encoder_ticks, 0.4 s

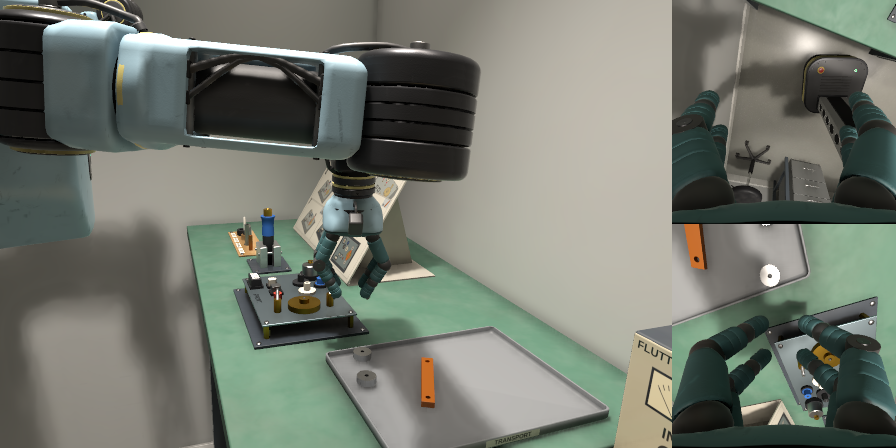R joints 85 44 -94 109 -95 83 100, 438 -139 97, 0 1 -100, -83 56 1, 25, tips 19 -21 131, 19 20 131, -19 20 131, -19 -21 131. L joints 118 103 -88 133 -73 116 -56, 281 382 273, 0 0 -100, 0 -100 0, 112, tips 19 66 131, 19 -66 131, -19 -66 131, -19 66 131. Torso joints 683. Base. Camera 11 -693 373, 57 78 -26, 81 -58 2
3019,2549,978,3292,962,2998,3184,25,19,-21,131,19,20,131,-19,20,131,-19,-21,131,3393,3221,1049,3563,1215,3363,1409,112,19,66,131,19,-66,131,-19,-66,131,-19,66,131,683,0,0,2048

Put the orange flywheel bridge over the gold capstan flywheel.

2987,2733,938,3246,940,2926,3064,25,19,-21,131,19,21,131,-19,20,131,-19,-20,131,3393,3220,1049,3562,1215,3364,1410,112,19,66,131,19,-66,131,-19,-66,131,-19,66,131,682,0,0,2048
